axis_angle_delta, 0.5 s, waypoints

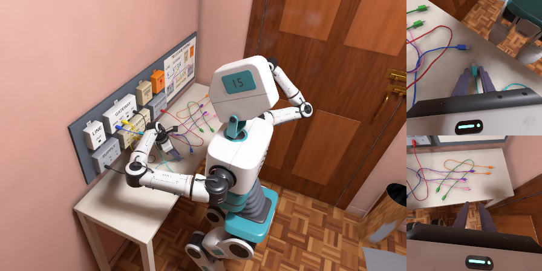R 202 -529 229, 48 -12 -87, -26 -97 -1, 31. L 375 -58 21, -32 -34 -88, -73 69 0, 31. Base. Camera -147 877 1117, 29 -70 -66, -90 -43 6

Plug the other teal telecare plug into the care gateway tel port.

left position: -0.1 0.0 0.2; gripper: 0.0
